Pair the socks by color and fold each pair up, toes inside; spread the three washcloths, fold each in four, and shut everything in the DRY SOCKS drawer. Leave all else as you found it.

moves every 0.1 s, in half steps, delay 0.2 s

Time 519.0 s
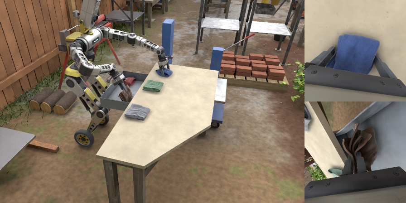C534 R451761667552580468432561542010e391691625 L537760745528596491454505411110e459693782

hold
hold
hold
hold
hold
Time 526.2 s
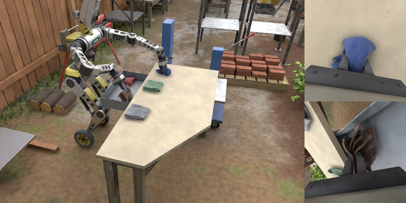C534 R451761667552580468432561542010e391691625 L537760745528596492454506411027e459693783

L500502500500500500497
R506494498 L500500500
R509490496 L500498500
R508492497
R503496498
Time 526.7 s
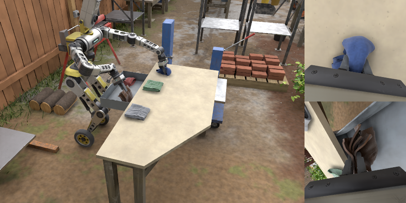C534 R452761667552580468432561541010e391691625 L537760745528596492454506411023e459693783

hold
R500500500
R500500500
hold
hold
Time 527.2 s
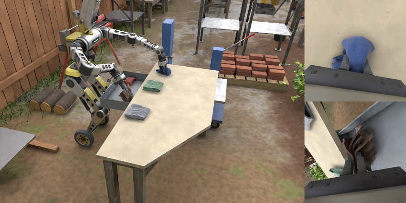C534 R453760666552580468432561542010e391690625 L537760745528596492454506411023e459693783

hold
hold
hold
hold
hold
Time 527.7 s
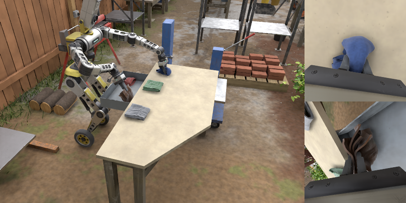C534 R453760666552580468432561542010e391690625 L537760745528596492454506411023e459693783

hold
hold
hold
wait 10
L500502500500500500497
L501502502
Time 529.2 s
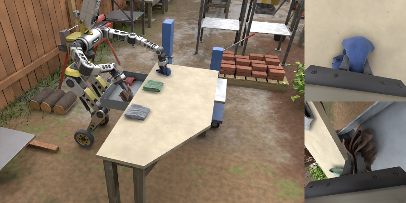C534 R453760666552580468432561542010e391690625 L537760745528596492454506411023e459693783

L501502502500500500497
hold
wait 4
L500498500
L500494500
L498486501
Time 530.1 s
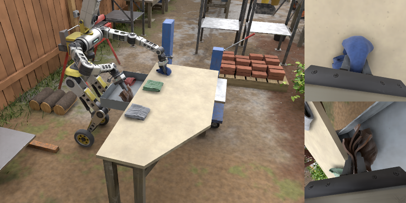C534 R453760666552580468432561542010e391690625 L537760745528596492454506411020e459693783

L497480499
L496474501
L494470502
L492464503
L489462502
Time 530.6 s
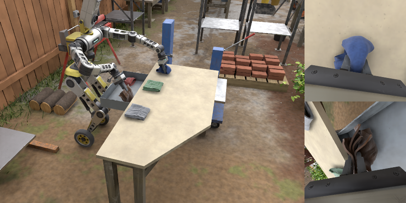C534 R453760666552580469432561542010e391690625 L536755745529596492454506411019e460690787

L488464500
L491474501
L496486501
hold
hold
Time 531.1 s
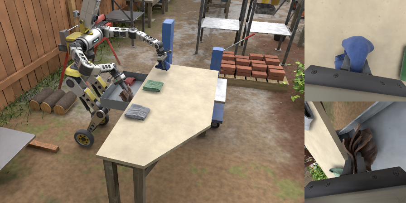C534 R453760666552580468432561542010e391690625 L534747746529595492454506411019e461684793

hold
R504496499 L484496498498498501500
R509494496 L466494499498496501500
R514492496499500498500 L445490500498494501500e499474553
R518492495 L427492498499492503500e496468555
R522494493499500498500 L420494495499492503500e494474549
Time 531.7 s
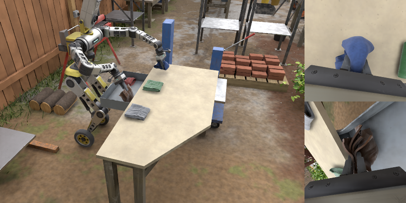C534 R454759666552580468432561541010e391690625 L530746745528596492456505410019e461682797

R523498492499500498500 L420498495497492502500e494480545
R524500494498500497500 L420502495497492502500
R523502495497500495500 L419502493497492502500
R512508497 L420508495499492503500
R503512498499500498500 L424512497499490503500
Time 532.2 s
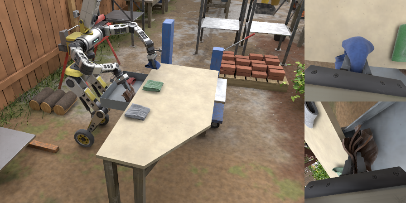C534 R460758664553578467433563541010e393689626 L510744744528596492462503407019e460676810

R494518502 L427524498498492504500e498500511
R488526503 L431536497497492502500e498504508
R482530505 L447542496498494501500
R478532507 L465548497
R474534508501500502500 L479556497499498503500
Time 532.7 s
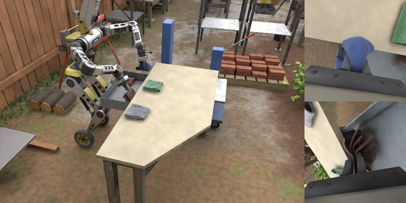C534 R460762664555577466434564540010e393692627 L490750743527596492470501405019e459676815

R472536509 L484564498
R468538509502500503500 L493564500500500500500
R464538511502500503500 L497562499
R462538511502500503500 L500558500e501528487
R460538512503500505500 L500554500e501522487
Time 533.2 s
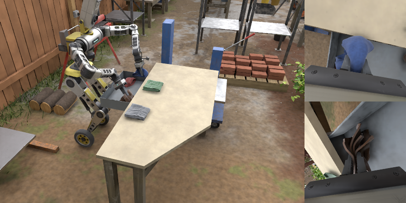C534 R453771666554578467434563540010e392697627 L484765743526596492471500404019e460684813

R460536512503500505500e497514502 L500548500
R463534512503500505500e501510504 L500542500
R463532512503500505500e518494510 L502536499
R466528510e536478515 L503532501
R474520508502500503500e536474515 L502524499
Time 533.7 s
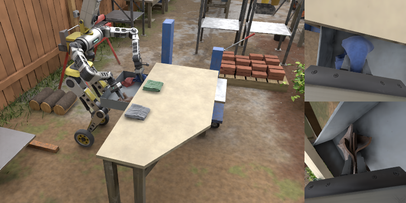C534 R443781669551580469432560542010e391702628 L484779743526596492471500404019e460690809

R479514504e526484514 L502514499
Re514490507 L500506500
hold
hold
R500500500501500502500
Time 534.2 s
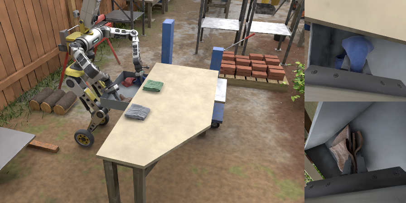C534 R436786671549582470430558543010e398698631 L484785743526596492471500404019e460694808

hold
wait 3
R498502501
L500498500
R498500501
hold
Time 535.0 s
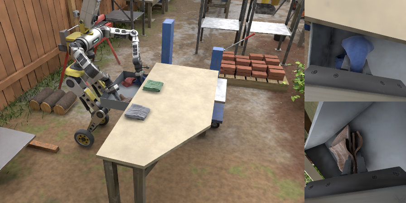C534 R436786671549582470430557543010e398698631 L484784743526596492471500404019e460694808

hold
hold
R503504498502500506500 L500506500
R509508496505500511500e495496496 L502512499
R518508495510500515500e486496490 L504516499
R522510493513500520500e482498488 L506516498
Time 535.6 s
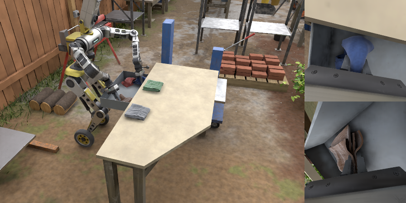C534 R436786671548583470429556543010e398697631 L484785743526596492471500404019e460694808

R524510494514500522500e489494490 L508516497
R524508494514500522500e498492497 L511514498
R524506494514500522500e508484502 L508510497
R523508492513500520500 L508508497
R520506494511500517500 L505506497
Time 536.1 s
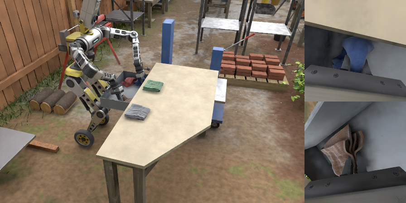C534 R442788670533592480421538548010e396696629 L486789742526596492471500404019e459697806

R516506495508500512500 L503506498
hold
R502506499501500504500
R499506498499500503500
hold
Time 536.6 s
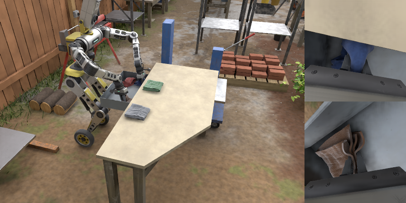C534 R446789668521597488417525551010e398693630 L487790742526596492471500404019e459698805

R499506498
R499506498500500500540 L501502502500500500540
R501504497500500500540 L501500502500500500540
R503500498498500501527 L500498500500500500540
R504496499 L500498500500500500540
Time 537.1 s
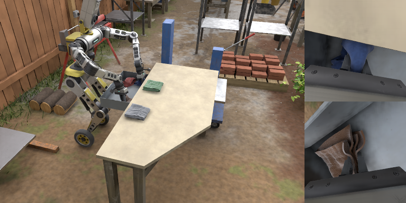C534 R447789668521597488417524551028e398693630 L487790742526596492471500404028e459697805

R504498499500500500500 L500500500500500500540
L500500500500500500514
hold
R500500500
hold
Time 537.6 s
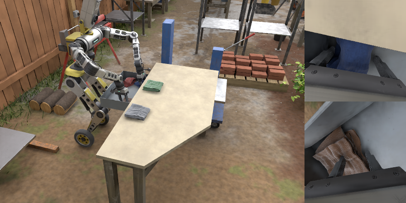C534 R447789668521597487417524551055e398693630 L487790742526596493471500404110e459697805

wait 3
R503500498 L500498500
R508502497 L500494500
R512502497 L500486500
R517502496 L500482500
R515500497 L500480500
R511500498 L500480500
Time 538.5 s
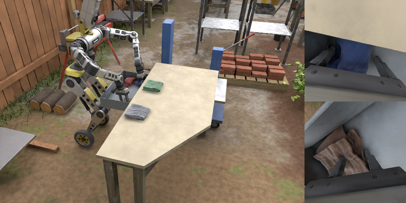C534 R449789667520597487417524551055e399693631 L487788742526596492471500404110e460697805

R505498497 L500476500
R502490499 L500472500
R496474501 L500454500
R494458502 L498436501
R490444499499500498500 L496426501e500456519
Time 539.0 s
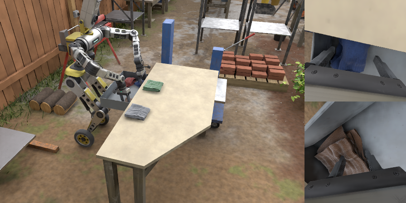C534 R451788667521597487417524551055e400693631 L487782742526596492471500404110e460693807

R484432498498500497500 L494426502e501450516
R481422493497500495500e467456476 L488426500500502500500
R478418485497498495500 L484430501502504499500
R485420469493496490500 L480436494506514494500
R488432456492494488500 L473452489511522491500
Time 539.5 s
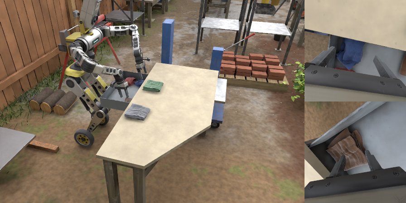C534 R448772666523596486418527550055e394684627 L485763742526596492471500404110e460682812

R492446455493494490500 L475466488511520491500
R495462463495496492500 L479478490508514495500
R499482479 L490492495503508498500
R500494493 L498498497
hold
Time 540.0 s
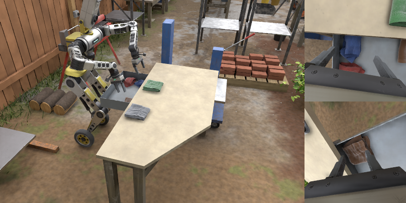C534 R445755657532593482419537545055e379677620 L479751740532595495457509410110e460674811

L500500500
R501502497500498500540
R500500488499498498540 L500496493503506498500
R499496477498498497537 L499494484507512496500
R502494463497496495500 L498490475509520492500
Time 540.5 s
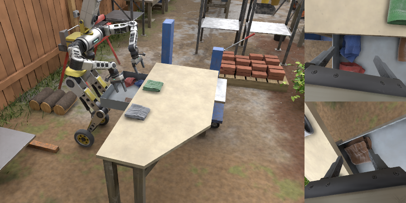C534 R445755655533593482418538544088e378677620 L479751739532595494456510411110e460674811

R503492453497496492500 L499488472511524491500
R503492450497496492500e458498491 L496488469512528490500
R503492450497494492500 L497490466512528490500
R504494452496494493500 L497492466512528490500
R504496452495496492500 L498494468514528488500
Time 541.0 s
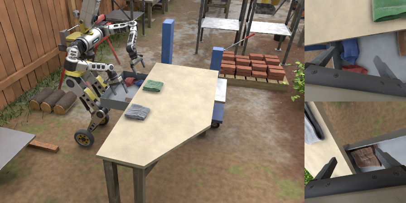C534 R445753644539590481419543540109e369678618 L478748732538592496440522423110e460672803

R505494453496496491500e465516497 L498494468514528488500
R505494453497494492500 L497494466512528490500
R506496455497494492500 L499496465512528490500
R508496457495496492500 L499496465511528488500e495488463
R508498457495496492500 L497498466511528488500e494488466
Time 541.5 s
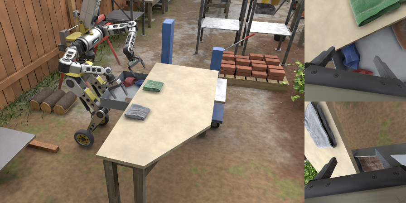C534 R447751632546586480421551534109e359680616 L478746723546588496425537445110e460670793

R507500460497496492500 L497498466512528490500e493492464
R508500461498496494500 L501500466512526490500
R508500461498496494500 L503500465512526490500
R510500460498494494500 L505504463512528490500
R510500460497494495500 L505506463512528490500
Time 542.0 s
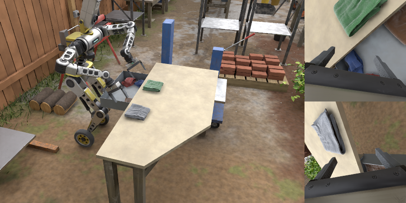C534 R449751621553582480423557530109e354681616 L478746714554584493419550470110e458668783

R511500462497496495500 L508508461512528490500
R512502463498496494500 L510508460512528490500
R513504465498496494500 L511510462512528490500
R512504468498496494500 L512512463511528488500
R514504470498496494500 L515514464511528488500
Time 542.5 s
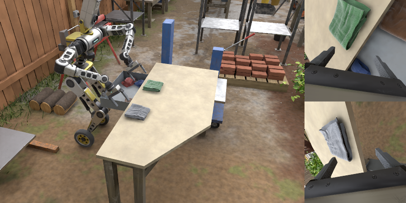C534 R452751610558579481425562525109e353682616 L480748704559579488420560498110e456669774

R514506470498496494500 L515518464511526491500e490508473
R515514471 L516522466507518493500
R512522475499498498500 L517526467504510495500
R512524482 L515528476502504499500e496536483
R508520487499500498500 L512524485e501540494
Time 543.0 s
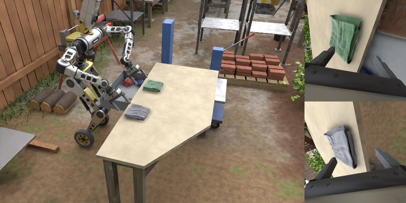C534 R456754602562576482427565522109e355682616 L484752694563575482427566521110e454672766

R506512494 L507514493e503530501
hold
R500500500
hold
R500502500
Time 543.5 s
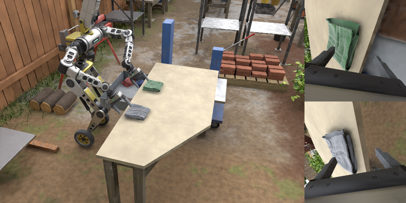C534 R457758600563575481428566521109e359682616 L486757691563575481428566522110e453680764

R506508501 L506508498
R512516500 L512518497
R516524499 L514528496
R516528499e524516504 L511532495
R512530500 L508532497e498536501
R506528498 L506528498e499538503
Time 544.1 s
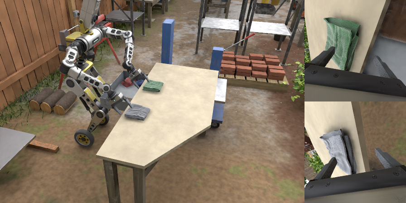C534 R459761600563575481428566521109e362683617 L488760690563575481428566521110e453683763

R503520498 L503524501
R500518500 L500518500
R499512498 L500512500
R500508500 L500508500
hold
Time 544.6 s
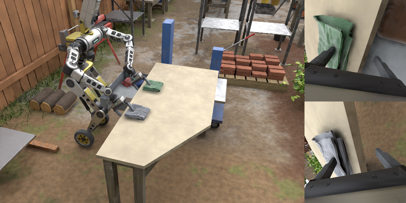C534 R461767600563575481428566521110e366686617 L489767690563575481428566521110e452690763

hold
R494506502 L496504505
R489506502 L490506511500500500500
R482506505500500500500 L484506520
R476506506 L481504526500500500500
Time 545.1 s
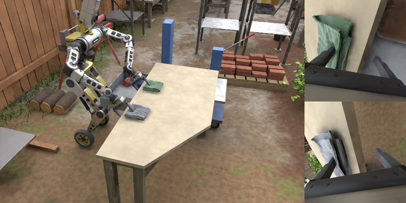C534 R461768600564575481428567521110e366687617 L489767690564575481428566521110e452691763

R472508509499500498500 L478504531499500498500
R469508508 L475506535
R468506509499500498500 L475506535501498497500
R468506509 L475506535
R468508509500500500500 L473506532500500500500
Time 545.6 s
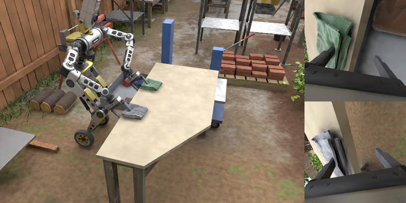C534 R455768601566573481430569520110e360688617 L484768697565573480430568521110e455689768

R468506509499500498500 L474506529500500500500e505490511
R472506509 L478504521499498498500e502492503
R482504505501500497500 L485502514501498497500e502500506
R494494502501500497500 L497492507501500497500e503500508
R506482498499502496500 L507480500499500496500e502486503
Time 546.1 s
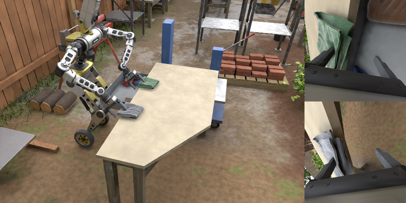C534 R448768603568571480432571519110e352688617 L478768704568571479432571520110e457687772

R520472494497502492500 L521470496496500491500
R531466492495500489500 L531466492496500486500
R532470491496500491500 L532470491497498488500
R528478491498500494500 L528478491497498492500
R518486495499500496500 L517486493
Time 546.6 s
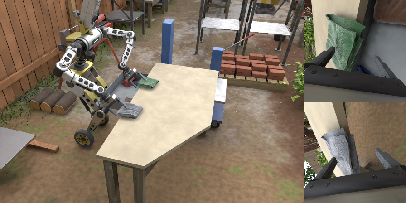C534 R451763602572566478437575518109e350688617 L481763704573565478438576519110e457685773

R506494498
hold
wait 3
L498502501
hold
L500502500
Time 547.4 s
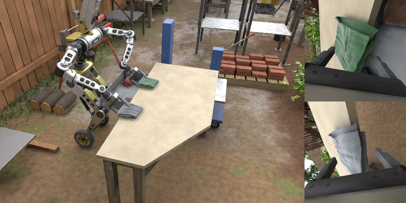C534 R455760601574563478440578518109e352688617 L485759703575562478441578517110e457684773

hold
hold
R500500500500500500493 L500500500499502498493
hold
L500500500500500500493
R500500500500500500493
